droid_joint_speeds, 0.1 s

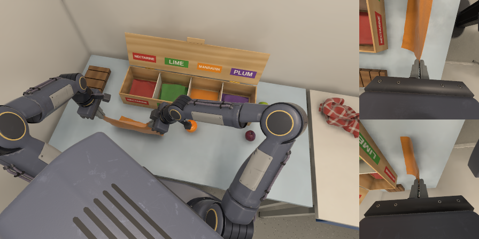R joints -4 46 41 109 -35 30 -26, 374 127 191, 0 56 -83, -100 0 0, 2. L joints 20 11 0 111 -16 54 79, 372 343 191, 0 -11 -99, -100 0 0, 2. Torso joints 567. Base. Camera 37 -58 1003, 42 8 -90, 19 -98 0

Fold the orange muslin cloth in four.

[-0.08, 0.00, -0.12, 0.15, -0.08, -0.19, 0.11, 1.00, 0.05, -0.02, -0.04, 0.16, -0.02, -0.15, -0.04, 1.00, 0.000, 0.000, 0.000, 0.00]
